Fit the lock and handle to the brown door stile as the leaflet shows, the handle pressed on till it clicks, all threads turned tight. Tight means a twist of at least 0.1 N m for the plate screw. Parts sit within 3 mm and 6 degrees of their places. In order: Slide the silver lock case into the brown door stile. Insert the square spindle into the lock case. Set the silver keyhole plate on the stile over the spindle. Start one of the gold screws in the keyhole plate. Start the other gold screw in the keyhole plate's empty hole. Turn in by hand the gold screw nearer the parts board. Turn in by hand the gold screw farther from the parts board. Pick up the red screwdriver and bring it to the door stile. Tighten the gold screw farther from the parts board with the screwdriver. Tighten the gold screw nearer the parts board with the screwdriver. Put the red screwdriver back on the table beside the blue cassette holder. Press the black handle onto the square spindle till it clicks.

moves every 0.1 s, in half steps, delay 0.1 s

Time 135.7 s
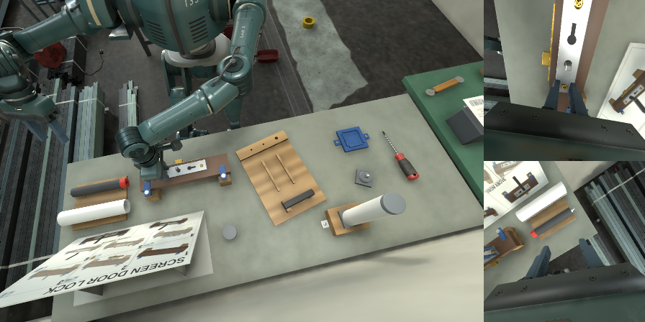C567 R361630323496593463401500511056e317612394 L432663309500600500521500402018e493603353

L500500500501496502500
hold
L500500500500500500481
hold
L498498501
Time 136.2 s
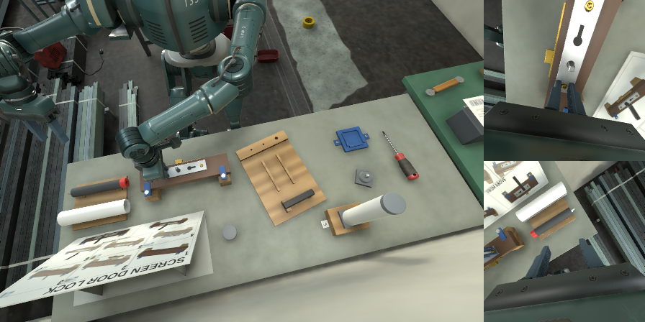C567 R361630323496593463401500511056e317612394 L432663309500600500526500403010e493603353

hold
L498498501502508499500
L500498500502550499500
L500498500501594502500
L500498500501614502500
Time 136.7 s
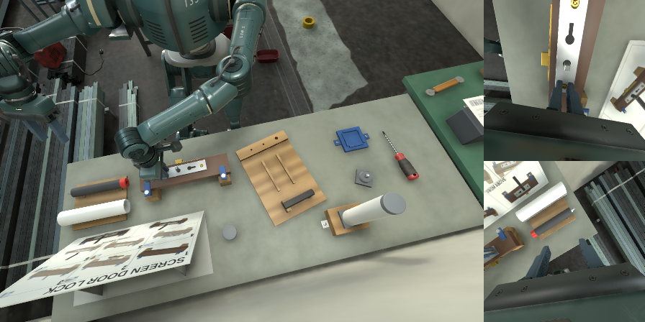C567 R361630323496593463401500511056e317612394 L432663309500600500490500400009e492603353

L498498501500616500500
L498498501498616501500
L498498501501618502500
L498498501501618502500
L498498501498618501500
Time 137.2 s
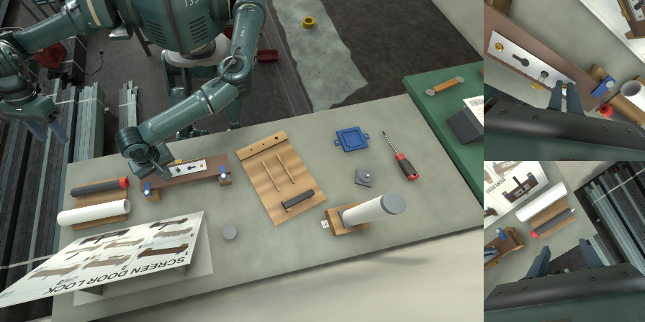C567 R361630323496593463401500511056e317612394 L432663309500600500407500463009e493603353

L498498501498616501500
L498498501501618502500
L498498501501618502500
L498498501500618500500
L498498501498618501500
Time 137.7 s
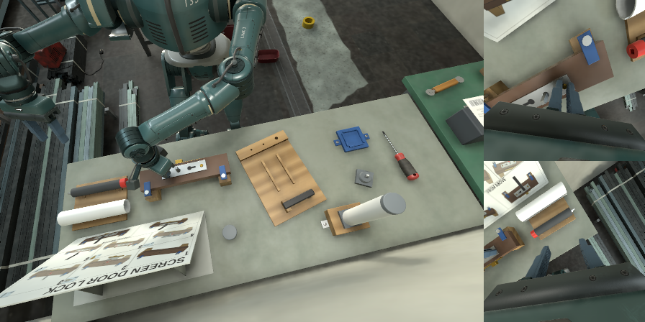C567 R361630323496593463401500511056e317612394 L432663309500600500424500566009e493603353

L498498501500616503500
L498500501501618502500
L500500500501618502500
L500500500501618502500
L500500500501616502500
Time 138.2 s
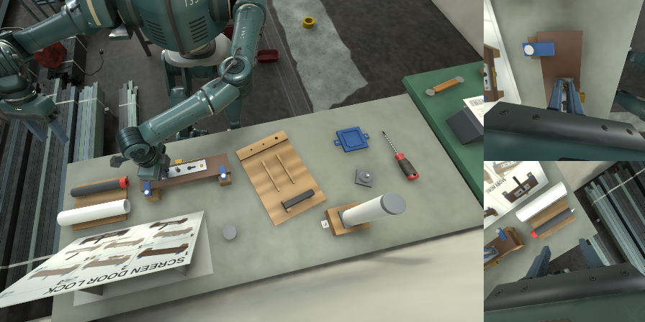C567 R361630323496593462401500511056e317612394 L432663309499600500524500597009e493604353

L500500500501616502500
L500500500501618502500
L500500500501620502500
L500500500501618502500
L500500500500618500500
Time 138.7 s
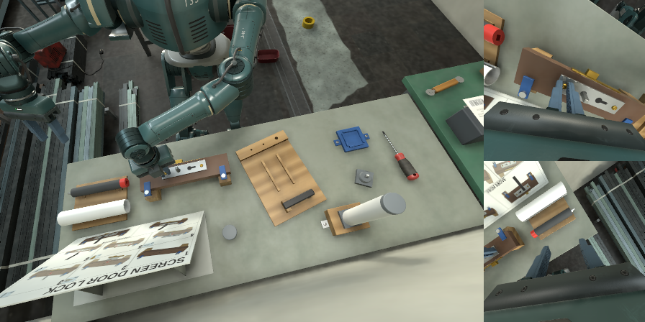C567 R361630323496593462401500511056e317612394 L432663309499600501597500523009e493604353

L500500500500618500500
L500500500501618502500
L500500500501608502500
L500500500501570502500
hold
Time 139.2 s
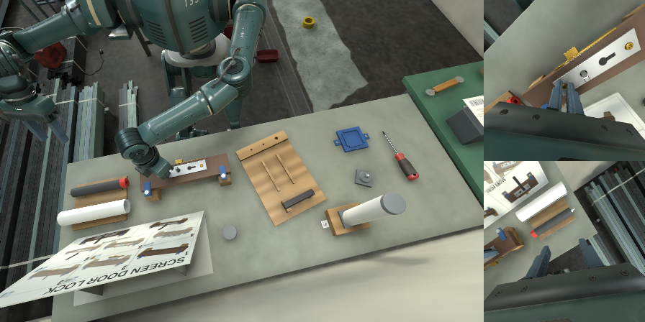C567 R361630323496593463401500511056e317612394 L432663309500600501578500437009e492604353

hold
L498500501500500500500
hold
L500500500500500500512
hold
L500498500
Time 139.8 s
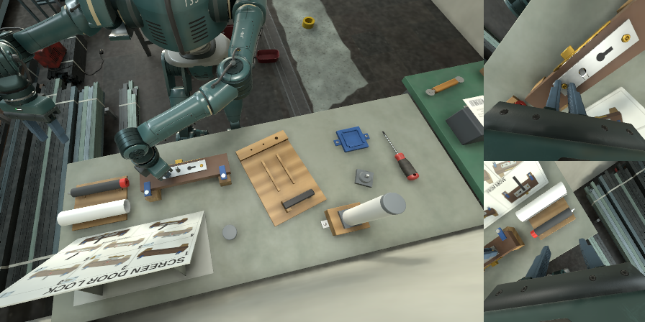C567 R361630323496593462401500511056e317612394 L432663309500600501574501433022e492604353

hold
hold
hold
L504472499502492499524
L516446500500484500500
L548440506497470500500
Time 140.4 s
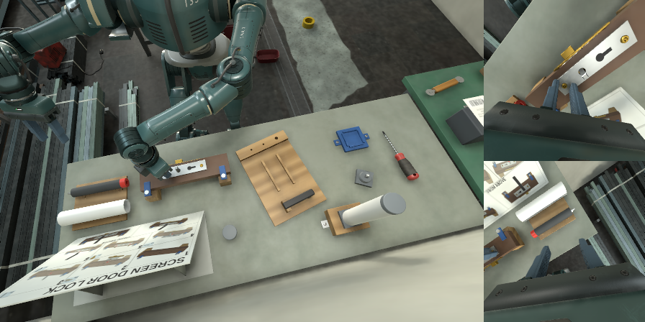C567 R361630323496593463401500511056e317612394 L432658309501600502577501436029e494601353

L581450512496456498500
L605470512496448498500
L615490514494442500500
L617504516494438500500
L617508516494434500500
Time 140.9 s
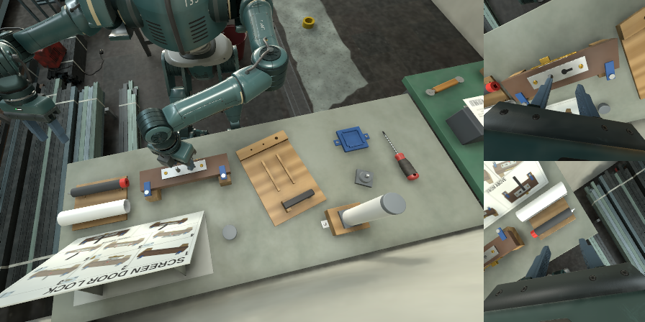C567 R361630323496593462401500511056e317612394 L454650312501600497596498470045e517596354

L617510516493430501500
L619510516493428501500
L615512517491426502500
L614512516490424504500
L615510514491422505500
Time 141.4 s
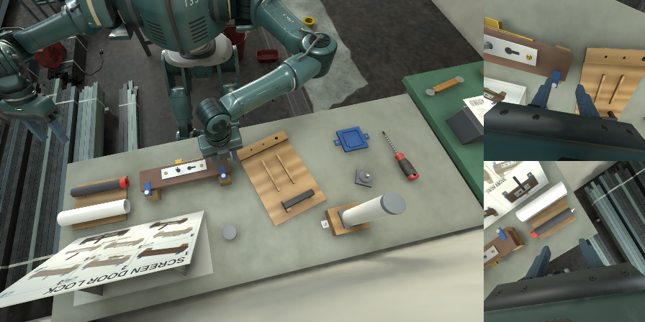C567 R361630323496593463401500511056e317612394 L489652317503599490591501542045e550598368

L615508514491420508500
L615508514489418509500
L617510516489418509500
L617510516489418509500
L617510516488418510500
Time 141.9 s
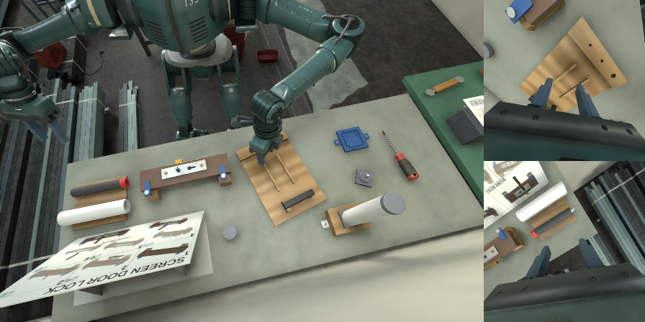C567 R361630323496593462401500511056e317612394 L517655320504599484544512589045e565600384

L614510516488418510500
L614510516488418513500e536502572
L615508514486420515500e530500575
L617508516486422515500e523502570
L617510516487424516500e517504562
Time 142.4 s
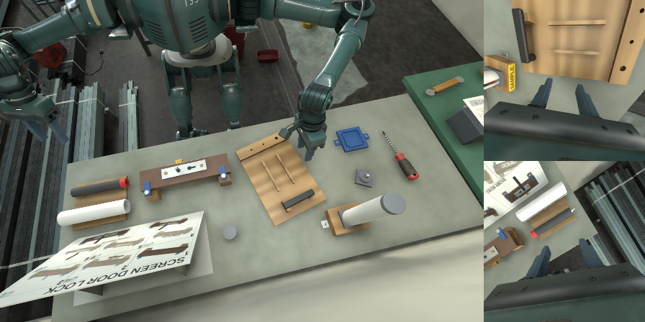C567 R361630323496593462401500511056e317612394 L552657325507597477460524588045e577602409

L617510516486426517500e513502555
L615508514486428517500
L614510516486430517500
L614510516489432518500
L615510517489436518500
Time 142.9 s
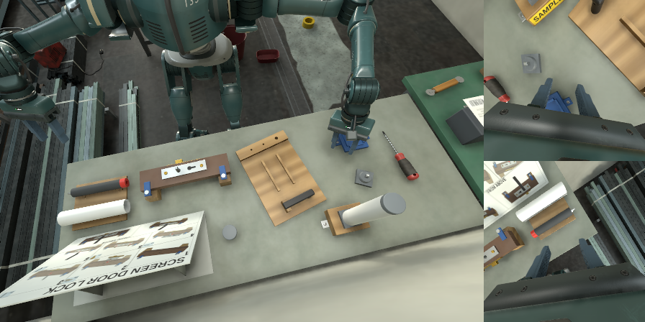C567 R361630323496593462401500511056e317612394 L583660329509595470410520539045e580602421

L617510516487440516500
L615510514487444516500
L610514514489450515500
L602518515490456513500
L583520513494466511500
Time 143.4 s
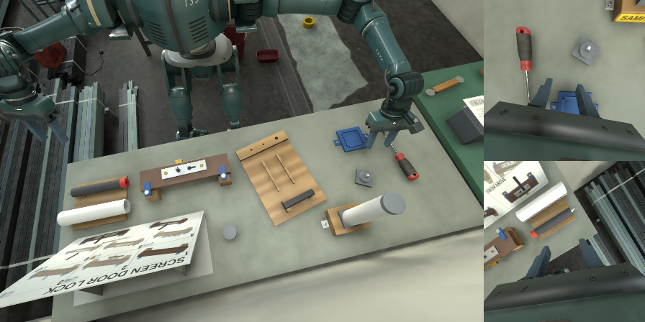C567 R361630323496593462401500511056e317612394 L614664333510593466401506486045e580604420

L559518507495476507500
L531512502497488503500
hold
hold
L498500501500500500500
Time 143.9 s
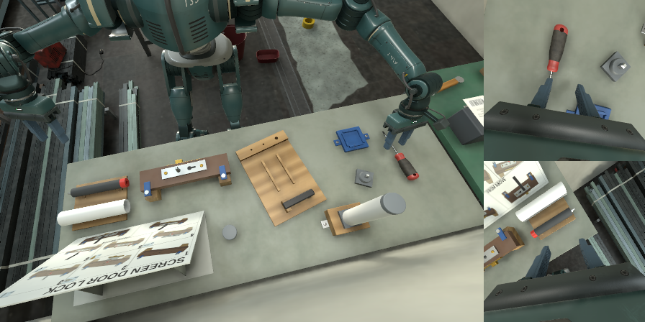C567 R361630323496593462401500511056e317612394 L625667335511593464404500471045e579605417

hold
L503502500
L519506494496500498500
L534512487492502497500
L542522482487502498500
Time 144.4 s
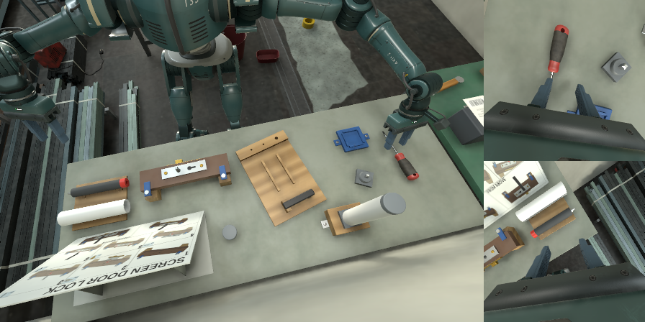C567 R361630323496593462401500511056e317612394 L628668334512592462404500471045e579606415

L539528477486502496500
L529536475486502496500
L515540474489500496500
L509534479
L504522486
